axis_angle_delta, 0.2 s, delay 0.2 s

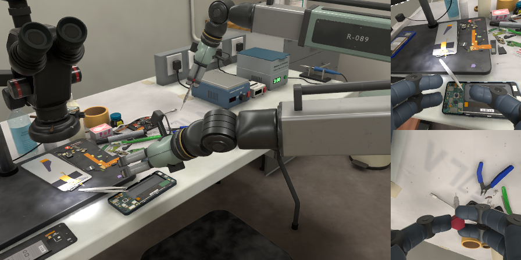R 518 -590 145, 32 -27 -91, 39 91 -14, 3, tips 0 -12 129, 12 8 131, -12 9 130. L 725 -219 105, 63 -56 -54, -75 -62 -24, 30, tips 0 24 130, 12 -23 131, -12 -23 130. Camera 711 415 509, -17 -87 -46, -98 21 -3

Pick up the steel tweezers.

right position: -3.1 -2.2 -2.5; rotation: 0.10 -0.53 -0.84 20.7; gripper: 0.0; thumb: 0.0 0.8 -0.4; index: 0.0 -0.8 -0.5; middle: 0.0 -0.8 -0.4
left position: -6.3 -0.6 0.0; rotation: 0.19 -0.71 -0.68 37.1; thumb: 0.0 -0.1 0.0; index: 0.0 0.0 0.0; middle: 0.0 0.0 0.0
